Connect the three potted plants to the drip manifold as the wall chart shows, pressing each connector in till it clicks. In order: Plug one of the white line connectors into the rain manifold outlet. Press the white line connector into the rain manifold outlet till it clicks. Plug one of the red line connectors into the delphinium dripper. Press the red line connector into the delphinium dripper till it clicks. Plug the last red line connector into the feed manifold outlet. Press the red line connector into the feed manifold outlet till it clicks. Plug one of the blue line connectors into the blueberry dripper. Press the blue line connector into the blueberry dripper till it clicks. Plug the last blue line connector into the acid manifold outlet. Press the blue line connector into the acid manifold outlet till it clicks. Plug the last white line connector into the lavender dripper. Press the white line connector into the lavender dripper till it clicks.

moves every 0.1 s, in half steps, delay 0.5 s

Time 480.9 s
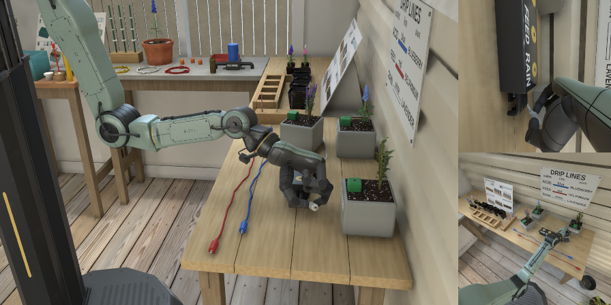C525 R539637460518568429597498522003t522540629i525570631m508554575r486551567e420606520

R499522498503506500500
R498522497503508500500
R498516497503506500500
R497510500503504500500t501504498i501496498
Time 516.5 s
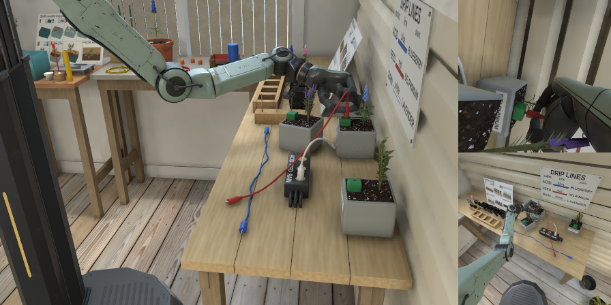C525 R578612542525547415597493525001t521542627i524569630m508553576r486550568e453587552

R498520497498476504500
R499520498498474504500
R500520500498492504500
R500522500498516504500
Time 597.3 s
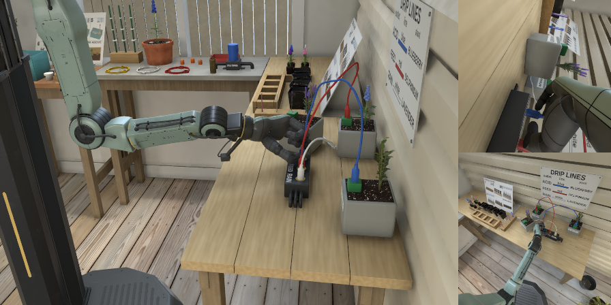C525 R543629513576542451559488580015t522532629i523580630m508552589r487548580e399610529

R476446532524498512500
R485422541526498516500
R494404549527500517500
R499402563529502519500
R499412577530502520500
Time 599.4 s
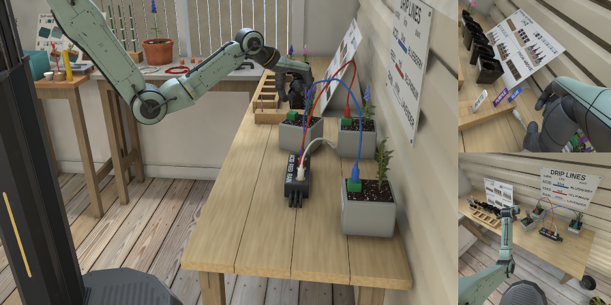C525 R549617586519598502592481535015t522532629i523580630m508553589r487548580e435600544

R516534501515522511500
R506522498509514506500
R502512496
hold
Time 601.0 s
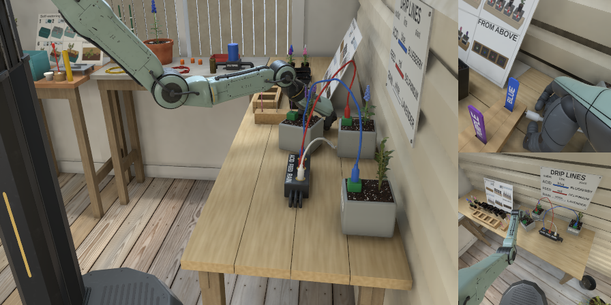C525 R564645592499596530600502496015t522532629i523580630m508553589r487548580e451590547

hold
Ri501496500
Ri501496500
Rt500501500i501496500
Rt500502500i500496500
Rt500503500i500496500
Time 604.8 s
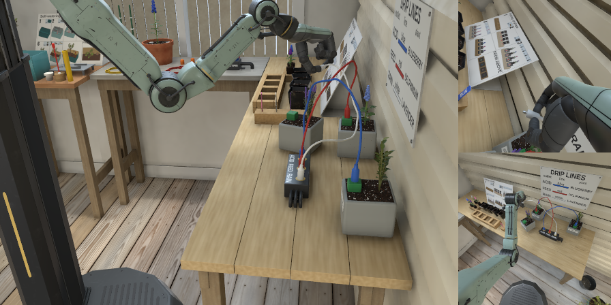C525 R564586567540590484583472549002t522540628i524569630m508554575r486552567e450591542

R414554525469506485500
R437586539468510486500
R470604540467512489500
R498606534467514492500
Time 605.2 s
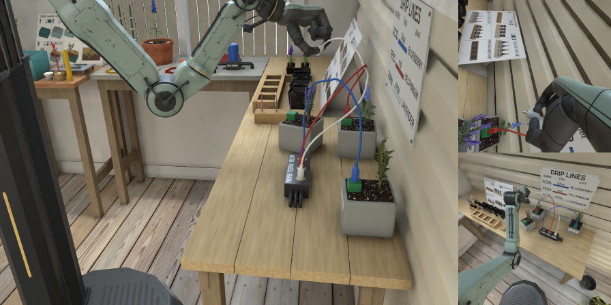C525 R558569550554578468576471558002t522540628i524569630m508554575r486552567e448593539

R510596527466514495500
R509584523466514495500
R506568518470514497500
R505552514474514499500
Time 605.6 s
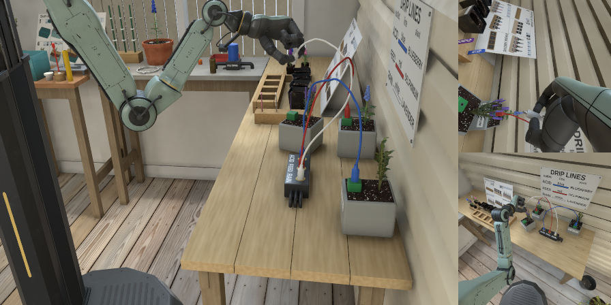C525 R541577553560562450576476561002t522540628i524569630m508554575r486552567e425604541

R503534508483510500500
R502520503490506500500
R500510500t503510496i502490495
R499502498498500501500t502506497i501494497
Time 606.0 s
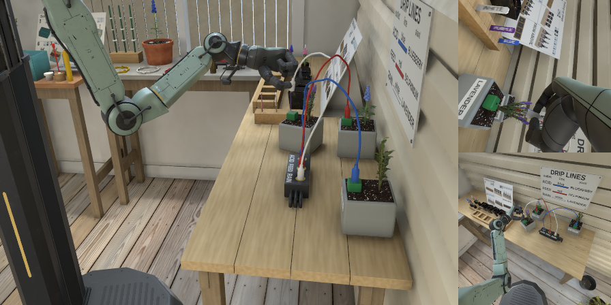C525 R542597558556544430581487557002t522540628i524569630m508554575r486552567e416607542

Rt502505498i501495498
Rt501505498
hold
hold
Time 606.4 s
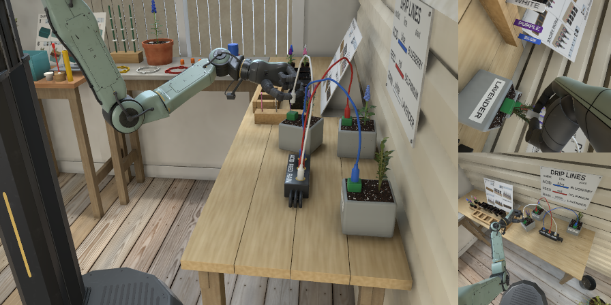C525 R542605560550532420586494551002t522540628i524569630m508554575r486552567e417606545

R500508500496500498500
R498516501492500496500
R498518501493500498500
R498512501496500498500
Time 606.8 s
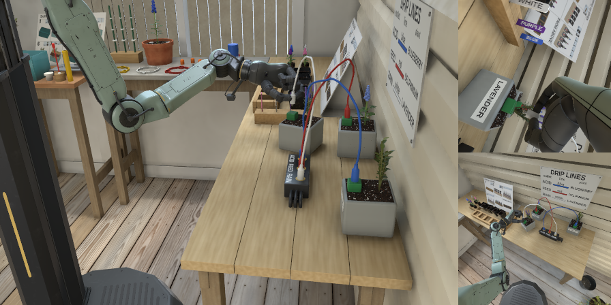C525 R542605559550532420586495552003t523540628i524569631m508554575r486552567e417606545

R500510500
R500510500499500498500
R500510500
R500512500500498500500
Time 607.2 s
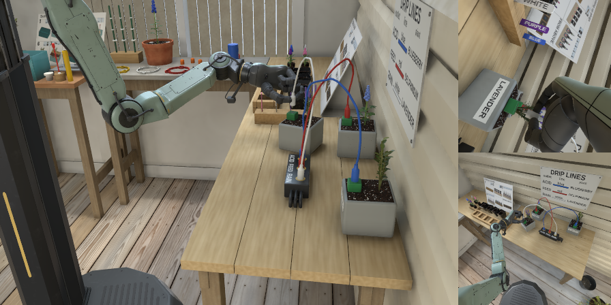C525 R542607559551529419586495552003t523540629i525569631m508554575r486552567e416606545

R500510500500490500500
R499512498500482500500t501506497i501494497
R498514497501470502500t502508497i501493496
R498512497501460502500t502509497i501492496
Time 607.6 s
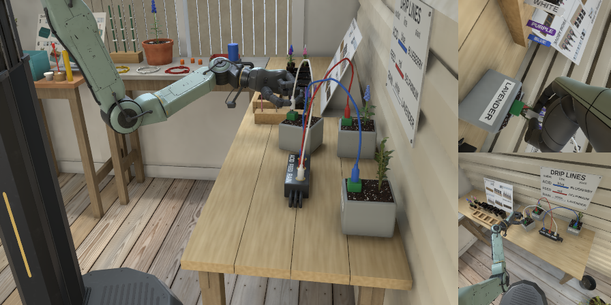C525 R542609559551526418586495551003t523540629i525569631m508554575r486552567e416606545

R498508497500460500500t503509496i502491495
R498506497500466500500t503510496i502490495
R499506498500472500500t503511495i502489493
R500506497500484500500
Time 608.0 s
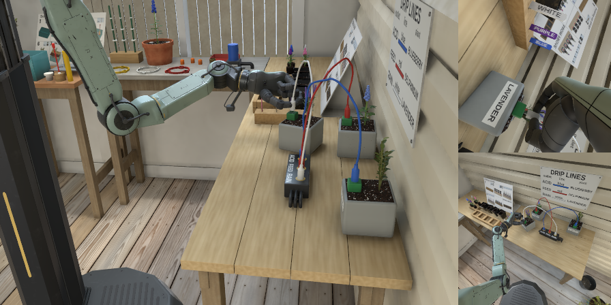C525 R542611560557526422582495557003t522540628i524569631m508554575r486552567e413607542

hold
hold
hold
hold
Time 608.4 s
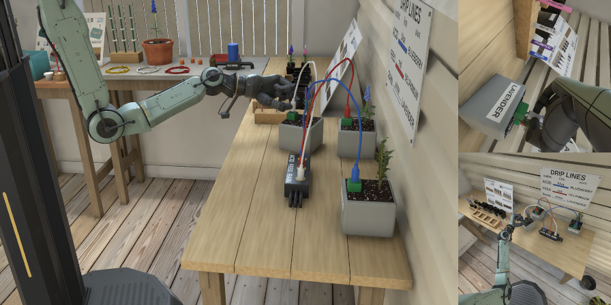C525 R542612560576527440563495578002t522541628i525569631m508554575r486552567e404609535

R500502500
R500500500t502508497i502491496
Rt501503499i501497499
R500500500t499500500i500501500
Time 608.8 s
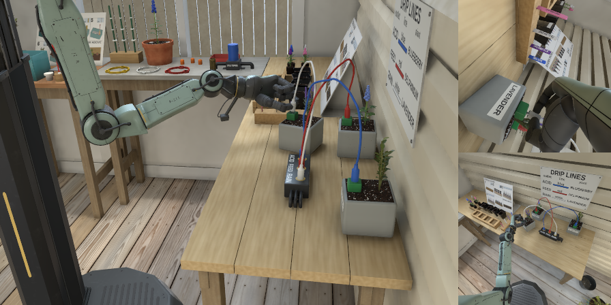C525 R543612560580527446557495582001t522541628i524569630m508554575r486552567e402610534

Rt500499500
Rt500499500
Rt500498500i500501500
Rt500497500i499503500
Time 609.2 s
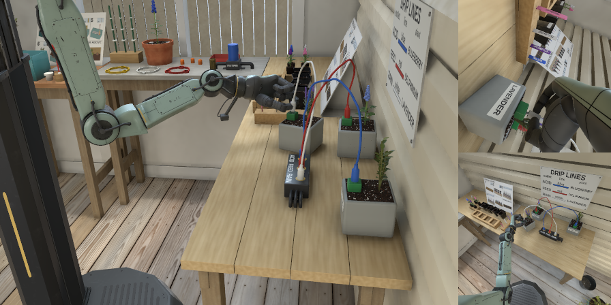C525 R543612560580527446557495582001t522541628i525569631m508554575r486552567e402610534

Rt500496500
Rt500498500i499503500m500500501r500499501
Rt500500501m500499507r500498506
Rt500502501i500502500m500500508
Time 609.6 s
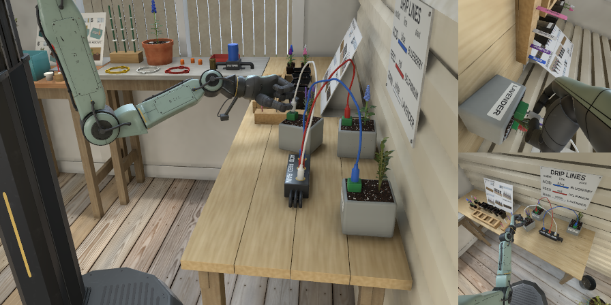C525 R543612560580527446557495582004t522539628i524570631m508554575r486552567e402610534

Rm500500507r500499506
Rm500500507r500499506
Rm500499506r500499506
Rr500499505
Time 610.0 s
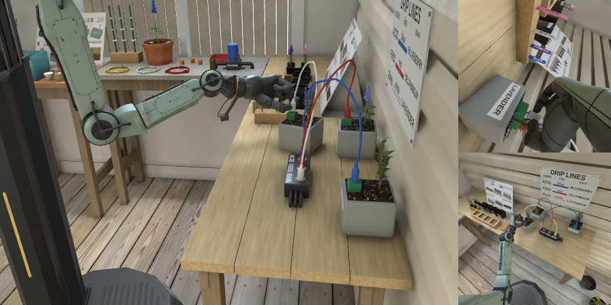C525 R543612560580527446557495582009t522536628i524574631m508554576r486552568e402610534

R502498499
R503496498505500506500m500500501
R506492498511500515500
R508490497513500518500
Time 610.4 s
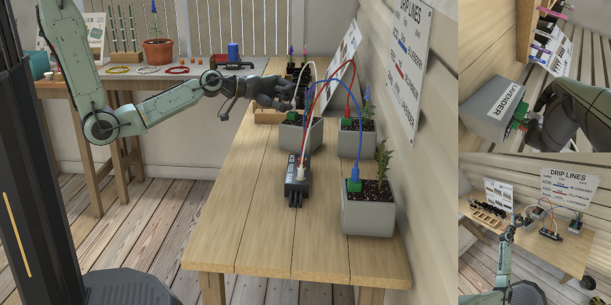C525 R543612560580527446557495582007t522538629i524575631m508553586r487549576e402610534

R508492497513500518500
R503496498508500511500
hold
hold
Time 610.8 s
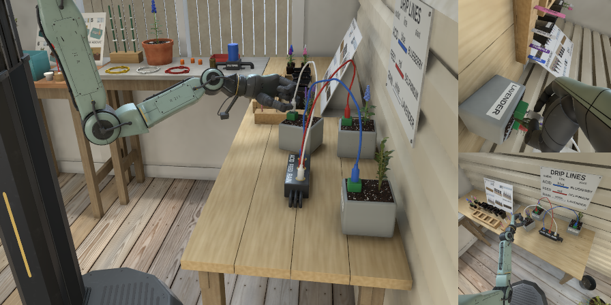C525 R543612560579531446558495582007t522538629i524575631m508552589r487549580e403609534

Rt500501500i500498500
Rt500504500i500495500
Ri500495500
Rt501499500i501494500
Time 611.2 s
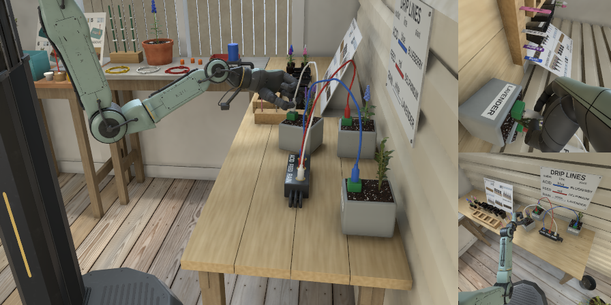C525 R544611560575543449558495581007t522538629i524576631m508552589r487549580e408609535

Rt501502498i501496498
Rt502512494i503488493m500500497r500500497
Rt503522489i504482488m500499496r500500496
Rt503522488i504481487
Rt503522488i504479487m500500496r500500497
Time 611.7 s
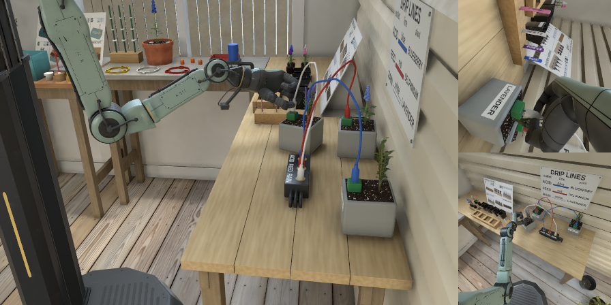C525 R544611560575543449558495581003t522540629i524572631m508552589r487549580e408609535

Rm500500496r500500497
Rt503521489m500500496r500500497
Rm500500496r500501497
Rm500500496r500501497
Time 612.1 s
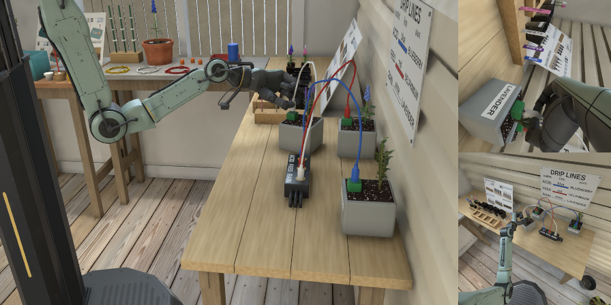C525 R544611560575543449558495581000t522541628i525570630m508552587r487549577e408609535

hold
R498502501m500501497r500501497
R497506500
R497510500500504500500
